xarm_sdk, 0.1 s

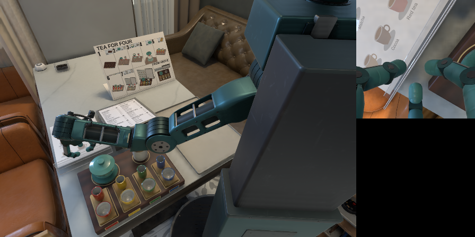R 126 602 98, 14 10 -99, -81 -57 -17, 27, tips 0 -22 152, 19 11 152, -19 11 153. Base. Camera -340 218 726, 72 2 -69, 4 -100 2
arm.set_servo_cartesian([126.2, 602.1, 97.8, -170.1, 0.0, -55.0])
arm.set_gripper_position(158)
arm.move_thumb(0.0, -22.2, 152.4)
arm.move_index(18.9, 10.9, 152.2)
arm.move_middle(-19.1, 11.0, 152.6)
base.move(0.0, 0.0, 0.0)

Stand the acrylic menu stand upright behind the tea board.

arm.set_servo_cartesian([126.1, 602.2, 93.6, -170.1, 0.0, -55.0])
arm.set_gripper_position(160)
arm.move_thumb(0.0, -22.5, 152.6)
arm.move_index(19.5, 10.7, 153.1)
arm.move_middle(-19.7, 10.8, 152.8)
base.move(0.1, 0.0, 0.0)
